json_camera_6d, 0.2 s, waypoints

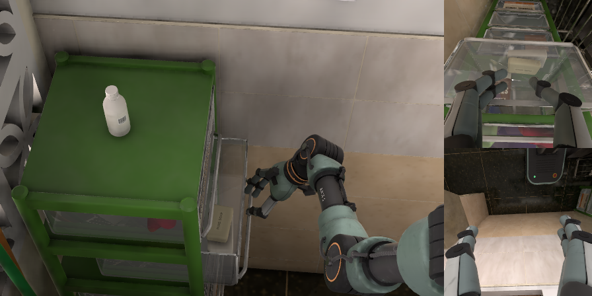R 891 39 1065, 1 59 81, -100 -7 6, 126, tips 0 -75 146, 12 74 147, -12 74 147. L 69 119 1582, -57 44 70, -9 80 -59, 34, tips 0 26 146, 12 -25 146, -12 -25 146. Camera 1476, -1 -59 -81
{"right": {"position": [0.891, 0.039, 1.065], "rotation": [-0.091, 0.805, -0.586, -0.996, -0.067, 0.063], "gripper": 0.126, "thumb": [0.000, -0.075, 0.146], "index": [0.012, 0.074, 0.147], "middle": [-0.012, 0.074, 0.147]}, "left": {"position": [0.069, 0.119, 1.582], "rotation": [0.819, 0.397, 0.413, -0.093, 0.804, -0.588], "gripper": 0.034, "thumb": [0.000, 0.026, 0.146], "index": [0.012, -0.025, 0.146], "middle": [-0.012, -0.025, 0.146]}}

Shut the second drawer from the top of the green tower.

{"right": {"position": [0.891, 0.039, 1.065], "rotation": [-0.091, 0.806, -0.585, -0.996, -0.066, 0.064], "gripper": 0.126, "thumb": [0.000, -0.075, 0.146], "index": [0.012, 0.074, 0.147], "middle": [-0.012, 0.074, 0.147]}, "left": {"position": [0.026, 0.118, 1.584], "rotation": [0.799, 0.408, 0.441, -0.093, 0.809, -0.581], "gripper": 0.034, "thumb": [0.000, 0.027, 0.145], "index": [0.012, -0.025, 0.146], "middle": [-0.012, -0.026, 0.146]}}
